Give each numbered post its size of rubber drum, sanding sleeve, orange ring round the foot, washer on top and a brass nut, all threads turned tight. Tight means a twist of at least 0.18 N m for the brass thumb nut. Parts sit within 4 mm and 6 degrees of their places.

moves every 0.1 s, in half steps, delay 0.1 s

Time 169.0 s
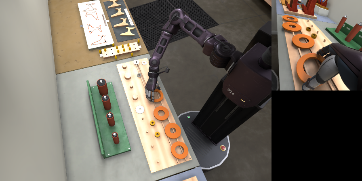C558 R535750394530593477448496415081t513491604i517588605m503589605r489584602l476582589e565666461

R438462501500536500500t499509502i500497501
R432464503500538500500
R433464505500538500500
R435466504501538502500
R432466503501538502500
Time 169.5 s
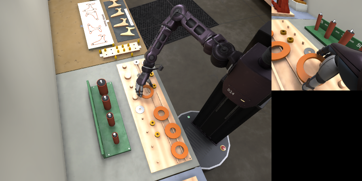C558 R518741396521593469423496436081t513492604i518588605m503589605r489584602l476582589e564661460

R434466503500538500500
R440468503500536500500
R451472502500530500500
R458476500500524500500
R464478498500522500500e476466474
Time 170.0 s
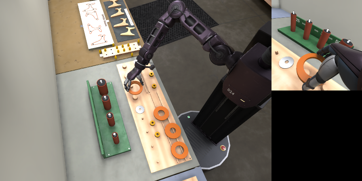C558 R503734397512593464408497460081t513492604i518588605m503589605r489584602l476582589e558652455

R466482497500520500500e491490490
R466480497500522500500
R463480500498524501500
R457478502500526500500t498509502i500498501r500498501
R447472503500532500500
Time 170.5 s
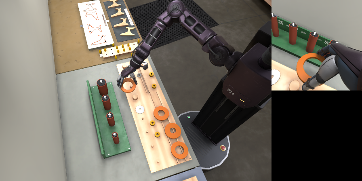C558 R493729397505592462402497479081t513492604i518588605m503589605r489584602l476582589e557653455

R438468503501536502500
R434464503501538502500
R434466503500538500500
R434466503500538500500
R434466503500538500500
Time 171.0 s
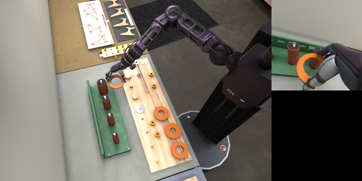C558 R476720399493593463401497512081t512492604i518588605m503589605r489584602l476582589e553660452

R434464503501538502500t501509502r501499500
R438470501502536501500
R440476501502532499500
R452500499500524500500
R473534500
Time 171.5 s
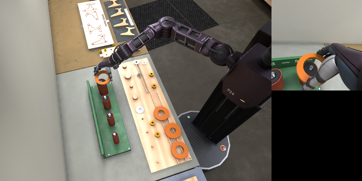C558 R459715400483593467409498540081t513492604i518588605m503590605r490585602l476582589e545671444

R489552499501504502500
R500546500
R502528499
R504512499
hold
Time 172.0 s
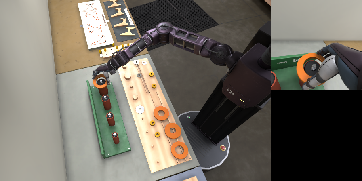C558 R458724400482593467409497542081t513492604i518588605m503590605r490585602l476582589e544675442

hold
R502498499
hold
R502500501493500506500
R503504503485500513500
R503508503
R502510501495500506500
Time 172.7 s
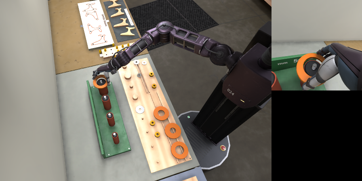C558 R458725400477589462410495542081t513492604i518588605m503590605r490585602l476582589e545673444

R501510498
R501510498
R504510499
hold
hold
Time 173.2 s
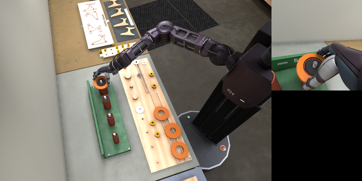C558 R458728400476589461410494542081t513492604i518588605m503590605r490585602l476582589e545674444

hold
hold
hold
R499498498
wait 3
R502516499494500502500
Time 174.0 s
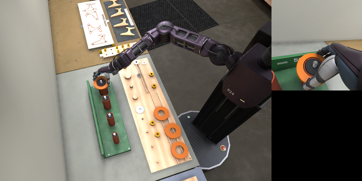C558 R458728400476589461410494542081t513492604i518588605m503590605r490585602l476582589e545674443

R502538499487500506500
R502560499483500507500
R504574501485500506500
R504578501491500505500
R504572499
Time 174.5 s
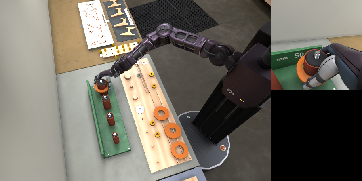C558 R458741400472583452410494543081t513492604i518587605m503590605r490585602l476582589e545681442

R503554497
R501534498
R502516499
hold
hold
